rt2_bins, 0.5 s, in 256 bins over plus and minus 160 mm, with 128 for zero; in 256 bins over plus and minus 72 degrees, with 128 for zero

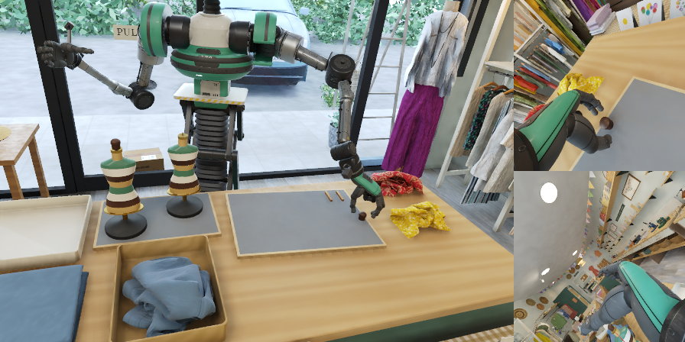R 383 -350 476, 54 83 17, 80 -56 22, 96, tips 15 -12 123, 21 106 124, 4 106 125, -13 107 122, -28 104 102. L 435 587 41, 1 0 -100, -19 -98 0, 48, tips 15 -15 124, 24 -79 126, 6 -78 125, -10 -40 66, -21 -39 59. Base. Camera 1429 239 697, -88 -2 -48, -6 100 7

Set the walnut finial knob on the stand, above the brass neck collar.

0 128 128 128 128 128 128 0 128 128 128 128 128 128 128 128 128 128 128 128 128 128 128 127 128 120 128 128 128 172 128 123 128 128 135 128 128 134 128 128 128 128 128 128 128 128 128 128
